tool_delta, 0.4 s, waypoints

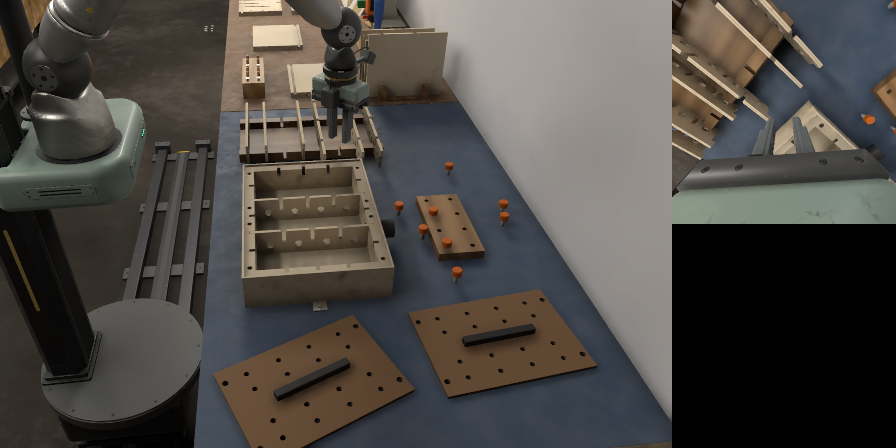R 15 591 1092, 0 100 0, 81 0 -58, 24. Base. Camera 1458, 1 60 80, 100 -1 0

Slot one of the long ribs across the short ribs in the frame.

R614482502500500444500 B500500500
